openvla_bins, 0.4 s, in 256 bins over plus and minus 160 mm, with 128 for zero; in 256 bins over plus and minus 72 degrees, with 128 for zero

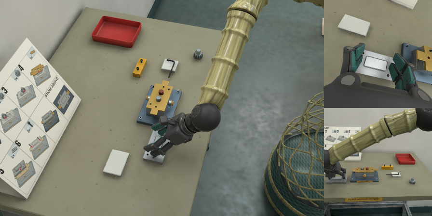R -21 105 1340, -64 35 68, 27 -73 62, 76. Camera 1132, 0 -65 -76

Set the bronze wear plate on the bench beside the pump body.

128 123 123 128 128 127 172
